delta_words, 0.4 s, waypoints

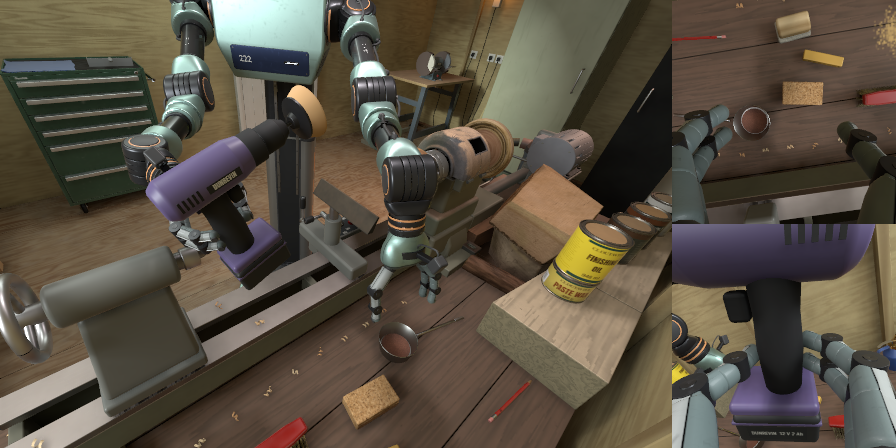R -133 265 336, 75 7 -65, -64 34 -69, 35, tips 0 -30 145, 12 22 147, -12 22 147. L 157 433 357, 13 97 -23, -89 1 -45, 100, tips 0 59 145, 12 -58 147, -12 -58 147. Camera 1413, 5 59 80, 100 -8 0

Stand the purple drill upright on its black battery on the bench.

R right 4 away 12 tipnear 6 ccw 4 tipleft 4 close 15t500529489i500474490m500473489 L left 47 up 94 near 17 tipaway 2 cw 10 tipright 1 open 1t500501500i500500500m500500500
